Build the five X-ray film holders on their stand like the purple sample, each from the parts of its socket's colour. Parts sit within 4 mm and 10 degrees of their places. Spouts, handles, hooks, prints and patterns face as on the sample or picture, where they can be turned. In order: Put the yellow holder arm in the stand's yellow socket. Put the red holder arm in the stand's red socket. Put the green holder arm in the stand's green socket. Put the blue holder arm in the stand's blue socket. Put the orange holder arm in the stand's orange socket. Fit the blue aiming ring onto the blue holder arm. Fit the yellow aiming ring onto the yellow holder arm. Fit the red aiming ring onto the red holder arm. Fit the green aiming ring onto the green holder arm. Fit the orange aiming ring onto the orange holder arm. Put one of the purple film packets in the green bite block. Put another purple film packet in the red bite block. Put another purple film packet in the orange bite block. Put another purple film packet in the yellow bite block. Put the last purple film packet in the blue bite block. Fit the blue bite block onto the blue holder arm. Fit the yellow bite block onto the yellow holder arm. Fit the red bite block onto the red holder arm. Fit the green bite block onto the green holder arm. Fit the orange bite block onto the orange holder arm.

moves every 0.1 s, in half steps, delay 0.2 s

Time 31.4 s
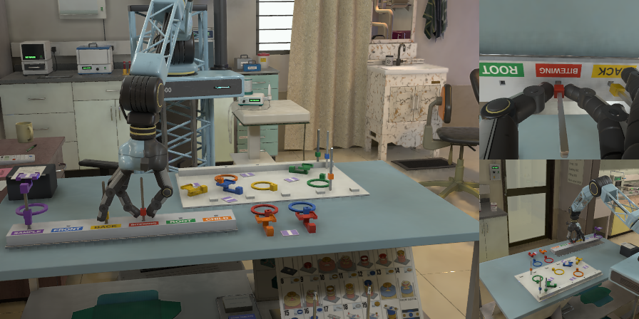C516 R441619556494600499401494485012t500481675i530594676m500516677r470594676e459483650

R502402500t500495501i500520489m500506501r500520489
R505412507i500519487r500519488
R514434518i500513490r500513490
R538456542i500509493
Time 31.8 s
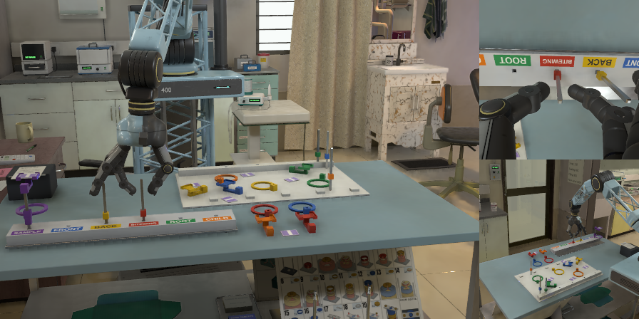C516 R442602556494600499401494485027t500474675i530610668m500524677r470611668e459474655

R561466565r500505496
R581474585500498500500i500503498
R589478592500496500500
R590484596502496500500r500500499
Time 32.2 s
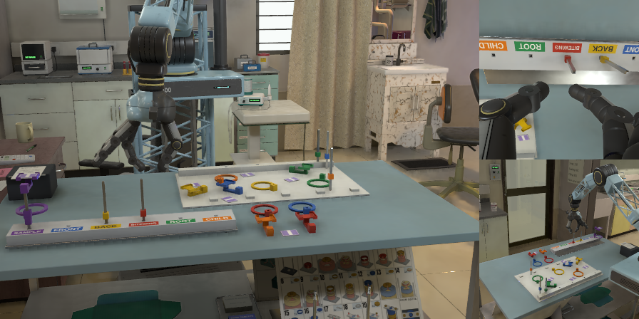C516 R449592564495600499401494485027t500474676i530624658m500524678r470623658e463462663

R590484596502496500500
R590486596502496500500r500501499
R590488596502496500500
R590490596502496500500
